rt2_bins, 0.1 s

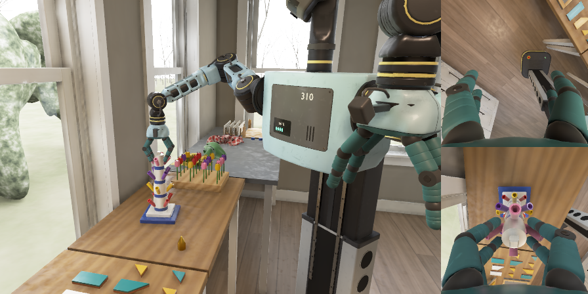R 268 -562 255, 1 1 -100, -83 56 0, 41, tips 19 -28 131, 19 28 131, -19 29 131, -19 -28 131. L 297 331 449, 0 0 -100, 0 -100 0, 112, tips 19 66 131, 19 -66 131, -19 -66 131, -19 66 131. Base. Camera 670 518 604, -52 -81 -26, -84 53 1

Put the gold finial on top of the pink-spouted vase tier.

0 128 128 132 128 128 128 162 128 128 128 128 128 128 128 128 128 128 128 128 128 128 128 128 128 128 0 128 128 128 128 128 128 128 128 128 128 128 128 128 128 128
